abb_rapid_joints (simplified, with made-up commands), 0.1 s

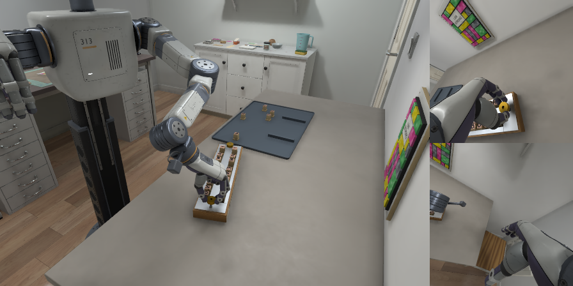R joints 97 74 -62 120 -97 93 -137, 469 -328 1261, 0 0 -100, 100 0 0, 96, tips 15 -12 123, 21 106 124, 4 106 125, -13 107 122, -28 104 102. L joints 73 -1 -91 62 41 -95 112, 636 -6 928, 0 0 -100, -68 -74 0, 18, tips 14 -28 124, 24 -61 126, 6 -63 126, -10 -43 56, -22 -42 51. Torso joints 773. Base. Camera 1028 -415 1434, -59 63 -50, 73 69 1
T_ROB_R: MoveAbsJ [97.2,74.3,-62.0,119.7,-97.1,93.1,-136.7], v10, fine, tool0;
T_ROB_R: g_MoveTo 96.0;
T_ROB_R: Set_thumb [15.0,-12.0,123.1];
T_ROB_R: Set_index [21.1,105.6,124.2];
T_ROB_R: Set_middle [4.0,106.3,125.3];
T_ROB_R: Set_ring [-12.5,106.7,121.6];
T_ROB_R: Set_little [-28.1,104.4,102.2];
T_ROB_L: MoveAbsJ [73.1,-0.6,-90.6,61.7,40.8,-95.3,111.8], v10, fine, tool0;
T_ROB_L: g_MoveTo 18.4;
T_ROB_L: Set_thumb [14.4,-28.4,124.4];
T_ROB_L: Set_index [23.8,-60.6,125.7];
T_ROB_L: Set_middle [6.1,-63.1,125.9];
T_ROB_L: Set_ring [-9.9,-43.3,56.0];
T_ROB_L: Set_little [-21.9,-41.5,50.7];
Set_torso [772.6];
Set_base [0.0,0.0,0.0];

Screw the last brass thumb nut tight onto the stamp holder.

T_ROB_L: MoveAbsJ [72.6,-0.7,-90.8,61.3,40.4,-94.8,111.9], v30, fine, tool0;
T_ROB_L: g_MoveTo 3.2;
T_ROB_L: Set_thumb [15.5,-42.5,120.9];
T_ROB_L: Set_index [22.1,-52.0,122.9];
T_ROB_L: Set_middle [6.1,-57.7,124.0];
T_ROB_L: Set_ring [-10.1,-43.5,55.9];
T_ROB_L: Set_little [-21.1,-40.7,51.4];
Set_base [0.0,0.1,0.0];
